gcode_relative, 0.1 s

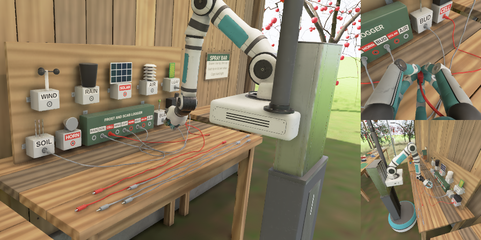R 565 -94 108, 68 -45 -59, -71 -16 -69, 5, tips 0 -14 142, 11 -2 145, 5 7 141, -5 7 142, -10 -2 145. Base. Camera -370 1099 514, 58 -78 -25, -79 -60 6

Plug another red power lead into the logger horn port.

G91 G1 X16.1 Y16.1 Z-4.9 A1.3 B-3.0 C4.4 S14.7
